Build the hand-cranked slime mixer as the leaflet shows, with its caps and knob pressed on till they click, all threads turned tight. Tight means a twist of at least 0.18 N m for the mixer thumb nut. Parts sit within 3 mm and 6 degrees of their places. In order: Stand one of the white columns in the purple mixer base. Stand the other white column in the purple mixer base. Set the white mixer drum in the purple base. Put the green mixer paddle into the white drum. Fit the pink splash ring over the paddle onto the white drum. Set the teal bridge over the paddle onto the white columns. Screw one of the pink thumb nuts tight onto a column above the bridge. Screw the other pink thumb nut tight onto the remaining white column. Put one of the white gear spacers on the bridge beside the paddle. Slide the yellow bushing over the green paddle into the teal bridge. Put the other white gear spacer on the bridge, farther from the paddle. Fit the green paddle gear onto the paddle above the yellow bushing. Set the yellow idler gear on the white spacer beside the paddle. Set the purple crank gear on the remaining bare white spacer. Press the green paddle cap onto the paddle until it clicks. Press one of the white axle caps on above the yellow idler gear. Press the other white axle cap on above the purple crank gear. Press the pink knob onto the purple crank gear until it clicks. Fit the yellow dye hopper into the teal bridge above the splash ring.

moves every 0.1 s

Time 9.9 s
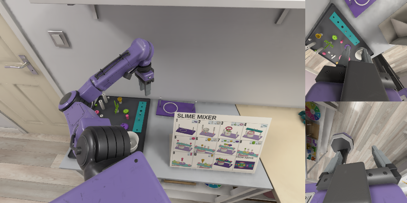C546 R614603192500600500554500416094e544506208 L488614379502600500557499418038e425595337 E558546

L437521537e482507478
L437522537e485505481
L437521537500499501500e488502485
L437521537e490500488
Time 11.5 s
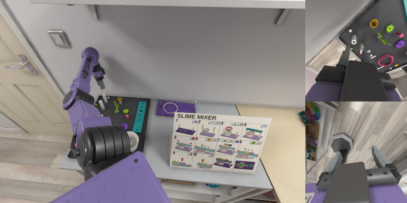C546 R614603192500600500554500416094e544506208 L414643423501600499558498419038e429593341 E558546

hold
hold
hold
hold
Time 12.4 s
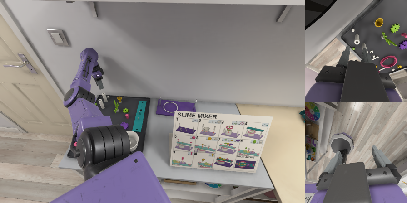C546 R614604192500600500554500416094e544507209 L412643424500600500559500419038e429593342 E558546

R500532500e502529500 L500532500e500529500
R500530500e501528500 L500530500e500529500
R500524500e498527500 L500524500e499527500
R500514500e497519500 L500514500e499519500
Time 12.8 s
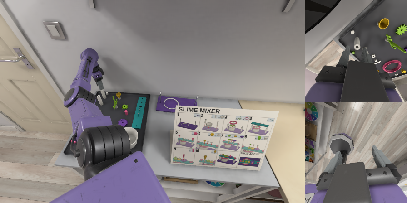C546 R614604192500600500554500416094e544506208 L412644424500600500559500419038e429592342 E558546

hold
R500501499
hold
hold
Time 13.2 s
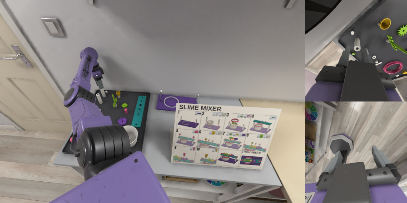C546 R614603192500600500554500416094e544506208 L412643424500600500559500419038e429591342 E558546

hold
hold
L502509499
L503517498
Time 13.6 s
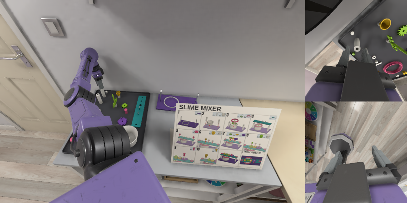C546 R614603192500600500554500416094e544506208 L412643424500600500559500419038e429592342 E558546

L503524497
L501524498
L500517499
L500509500
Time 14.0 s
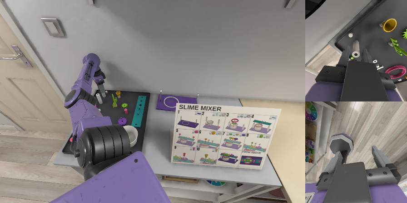C546 R614603192500600500554500416094e544506208 L412651423500600499559500419038e429594341 E558546

hold
L500500500501500500471
hold
hold
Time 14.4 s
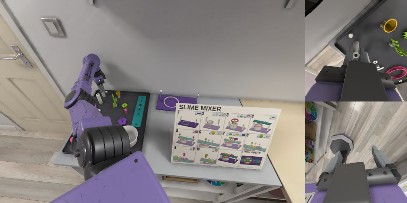C546 R614603192500600500554500416094e544506208 L412652423500600500559500419021e429594341 E558546

hold
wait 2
L500491500
L502482499
R500500500 L511469496
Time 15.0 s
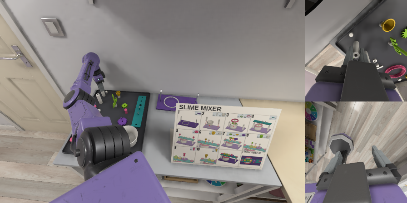C546 R614603192500600500554500416094e544506208 L413648423500600501559500419021e429594340 E558546

L522461491
L536458486
L547461482
L556468481
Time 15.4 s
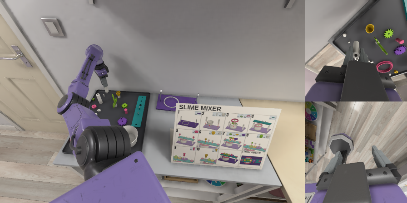C546 R614603192500600500554500416094e544506208 L422637420499600501559502419021e424595336 E558546

L561475481e495502494
L564480482
L566482483
L567482485
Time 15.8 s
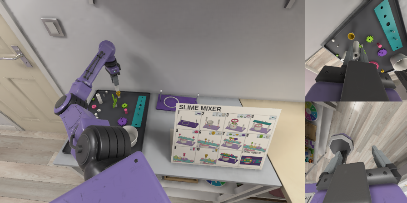C546 R614603192500600500554500416094e544506208 L445628414499600501559502419021e423595335 E558546

L568482486
L568482487
L568482489
L568482491
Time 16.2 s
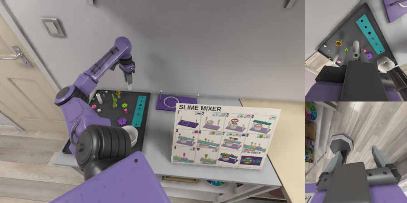C546 R614603192500600500554500416094e544506208 L467623410499600501559501419021e425589339 E558546

L569482493
L569482495
L569482497
L568482499500499499500
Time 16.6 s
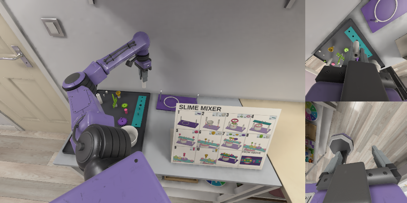C546 R614603192500600500554500416094e544506208 L489617409499600500559501419021e433579347 E558546

L567483500
L564487502
L557494503500500499500
L540504503
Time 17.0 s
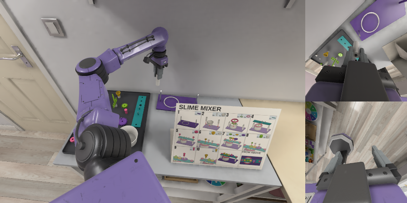C546 R614603192500600500554500416094e544506208 L507613409499600500560500420021e446568354 E558546

L522513502
L507513501
hold
hold
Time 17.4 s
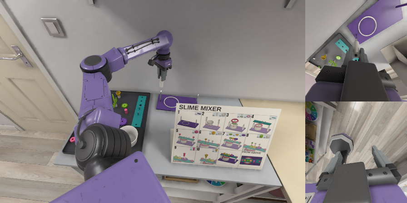C546 R614603192500600500554500416094e544506208 L513617410500600500560500420021e450567355 E558546

hold
hold
L500510500
L500519499
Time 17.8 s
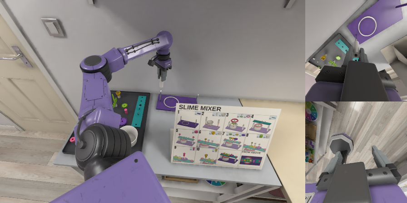C546 R614603192500600500554500416094e544506208 L513618410500600500560500420021e449567355 E558546

L500524499
L500520499
L500517500
L500516500
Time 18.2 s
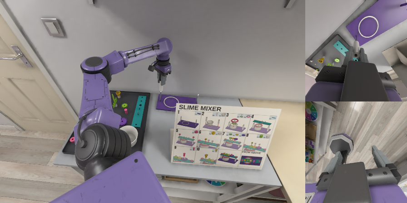C546 R614603192500600500554500416094e544506208 L513625410500600500560500420021e449568355 E558546

L500512500
hold
hold
hold
hold
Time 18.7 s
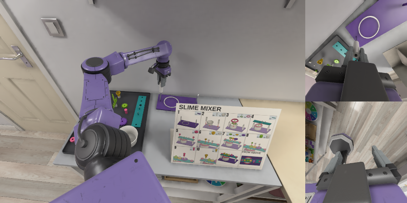C546 R614603192500600500554500416094e544506208 L513627410500600500560500420021e449568355 E558546

L500514500
L500529500
L500545500
L500549500
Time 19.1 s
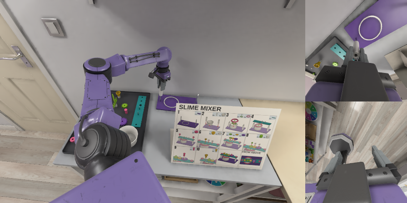C546 R614603192500600500554500416094e544506208 L513637410500600500560500420021e450569355 E558546

L500544500
L500535499
L500523499
L500514499
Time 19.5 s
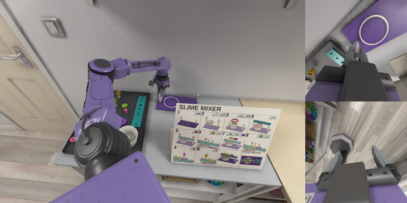C546 R614603192500600500554500416094e544506208 L513648410500600500560500420021e452571356 E558546

hold
hold
hold
L500500500500500500512
hold
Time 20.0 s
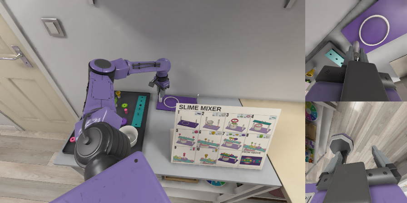C546 R614603192500600500554500416094e544506208 L513649410500600500560500420023e453571356 E558546

hold
hold
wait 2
L500491500
L500480500
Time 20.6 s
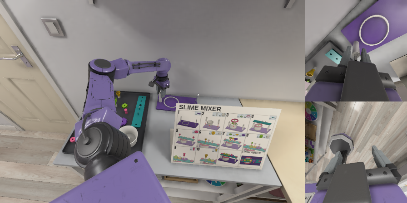C546 R614603192500600500554500416094e544506208 L513649410500600500560500420033e453571356 E558546

L500465500
L496455500
L479456499500501500500
L459464499500502500505
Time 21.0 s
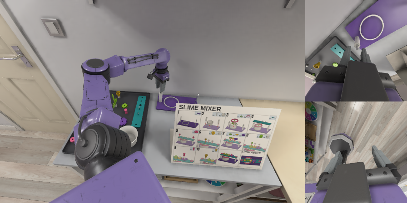C546 R614603192500600500554500416094e543506208 L510635410500600501559500419034e448570355 E558546

L441478499500503500500
L432490499500503501500
L428498499500504501500
L428501499499504501500
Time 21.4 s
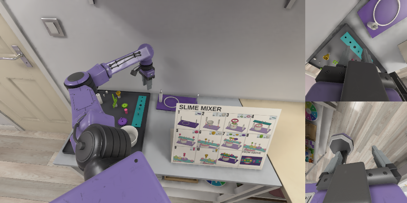C546 R614603192500600500554500416094e544506208 L489631409501600501556500417038e434579347 E558546

L428501498499504501500
L427501498499504501500
L426501498500503501500
L426501499500503501500
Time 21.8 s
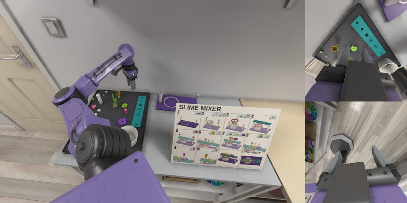C546 R614603192500600500554500416094e544506208 L465631409501600501552500415038e424589338 E558546

L427501499500503501500
L427501498500504501500
L427501498499504501500
L427502498499504501500
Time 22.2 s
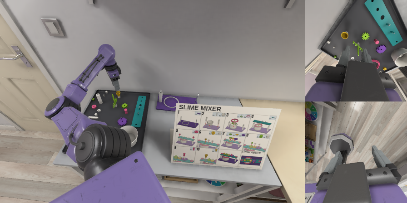C546 R614603192500600500554500416094e544506208 L441631408501600500549500413038e418594330 E558546

L427506499500504501500e494512486
L429511499500503501500e497514489
L434519498500503501500e500516491
L443526498500503501500e502515494
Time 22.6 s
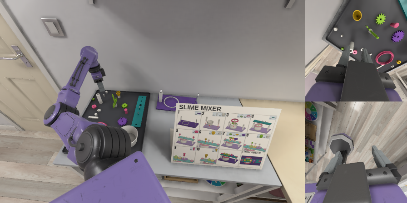C546 R614603192500600500554500416094e544506208 L419635408501600500545499411038e416598326 E558546

L461528499
L479527499
L493518500
hold
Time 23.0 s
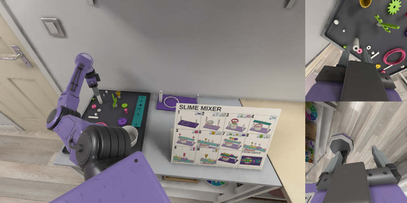C546 R614603192500600500554500416094e544506208 L411643407501600500544500410038e417602325 E558546

hold
hold
hold
L500509500
L500518499
